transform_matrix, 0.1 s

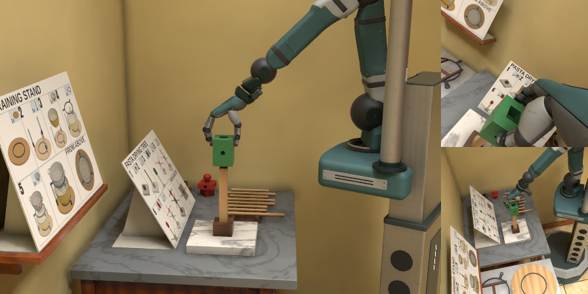R 411 249 314, -5 11 -99, 92 40 -1, 53, tips 15 11 124, 21 78 125, 4 79 125. Base. Camera -518 1695 754, 53 -81 -26, -84 -54 0
matrix: -0.396 0.917 -0.053 0.411 0.911 0.400 0.105 0.249 0.118 -0.007 -0.993 0.314; gripper: 0.053; thumb: 0.015 0.011 0.124; index: 0.021 0.078 0.125; middle: 0.004 0.079 0.125
base: 0.000 0.000 0.000

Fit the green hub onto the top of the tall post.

matrix: -0.397 0.916 -0.054 0.412 0.910 0.400 0.105 0.250 0.118 -0.008 -0.993 0.311; gripper: 0.038; thumb: 0.015 0.028 0.122; index: 0.021 0.067 0.124; middle: 0.004 0.073 0.124
